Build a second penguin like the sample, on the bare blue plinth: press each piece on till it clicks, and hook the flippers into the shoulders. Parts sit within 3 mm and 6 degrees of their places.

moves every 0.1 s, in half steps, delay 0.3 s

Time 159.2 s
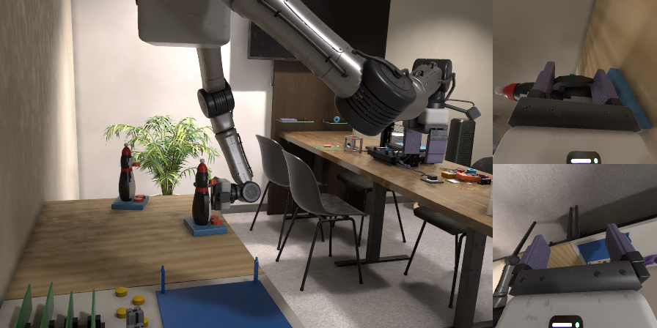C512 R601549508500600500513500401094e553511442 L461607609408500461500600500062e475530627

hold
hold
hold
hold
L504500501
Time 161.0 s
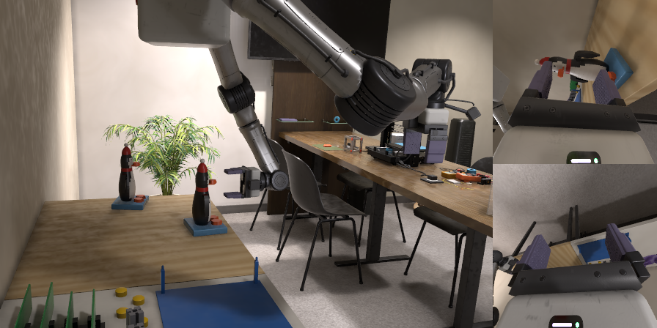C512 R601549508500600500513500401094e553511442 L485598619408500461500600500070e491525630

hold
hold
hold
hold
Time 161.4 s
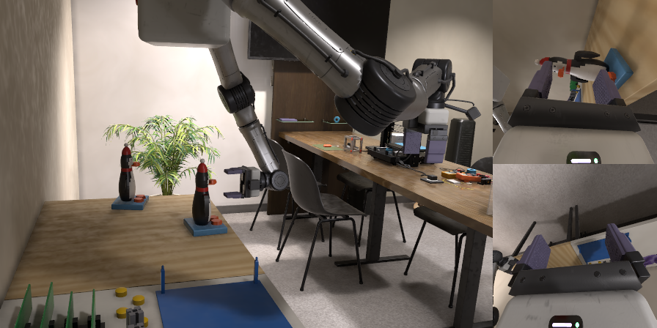C512 R601549508500600500513500401094e553511442 L485598619408500461500600500070e491525630

hold
hold
hold
hold
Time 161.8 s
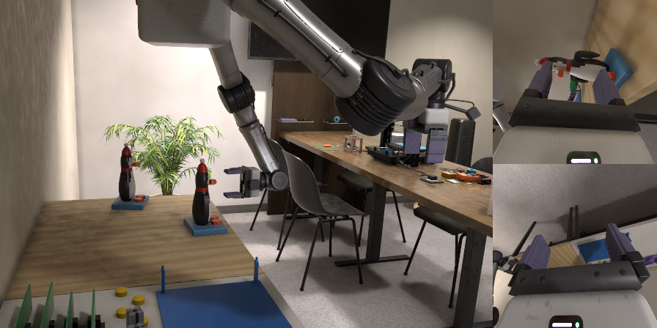C512 R601549508500600500513500401094e553511442 L485598619408500461500600500070e491525630

done
